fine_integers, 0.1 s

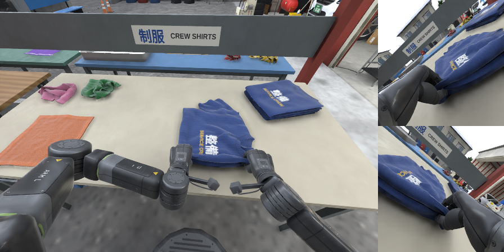R 402 -189 835, 40 -1 -92, 92 0 40, 1, tips 17 40 124, 22 58 126, 0 55 126, -12 49 122, -28 50 110. L 405 42 835, 39 0 -92, -92 0 -39, 1, tips 18 -39 124, 22 -57 127, 2 -53 126, -11 -44 119, -28 -49 109. Base. Head 5 44. Camera 103 6 1355, 67 6 -74, 9 -100 -1
40223,-18911,83500,19936,19959,4060,143,1679,4022,12362,2161,5845,12624,43,5485,12589,-1242,4943,12178,-2794,4983,10952,40528,4184,83494,-20034,19990,-4130,145,1818,-3854,12393,2181,-5719,12682,217,-5279,12620,-1147,-4418,11918,-2759,-4901,10873,0,0,0,854,7661

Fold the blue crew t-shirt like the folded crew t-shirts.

39706,-18910,83148,20060,20024,3870,0,2216,8166,9779,1895,3183,11340,454,4065,11851,-1295,4906,12196,-2780,5027,10952,39959,4192,83107,-20079,20079,-3936,0,2211,-8158,9766,1847,-2724,11173,504,-3772,11793,-1089,-4353,11930,-2749,-4898,10874,-12,21,0,853,7659
